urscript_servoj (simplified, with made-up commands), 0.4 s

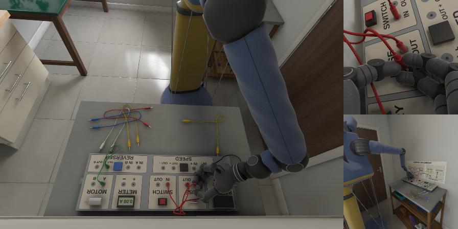R joints 88 6 -141 60 -78 2 -1, 885 -307 52, -2 -64 -77, -85 41 -32, 0, tips 0 -11 159, 15 11 161, -15 3 158. Torso joints 861. Base. Camera 961 -482 793, -49 17 -86, 21 97 8
servoj([1.5302, 0.1006, -2.4659, 1.0488, -1.3590, 0.0270, -0.0108])
rq_move(255)
set_thumb([0.000, -0.011, 0.159])
set_index([0.015, 0.011, 0.161])
set_middle([-0.015, 0.003, 0.158])
set_torso([0.861])
set_base([0.000, 0.000, 0.0000])

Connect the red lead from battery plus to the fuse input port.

servoj([1.5240, 0.0999, -2.4616, 1.0337, -1.3589, 0.0407, -0.0205])
set_thumb([0.000, -0.006, 0.155])
set_index([0.015, 0.004, 0.158])
set_middle([-0.015, 0.002, 0.158])
set_base([0.000, 0.000, 0.0002])
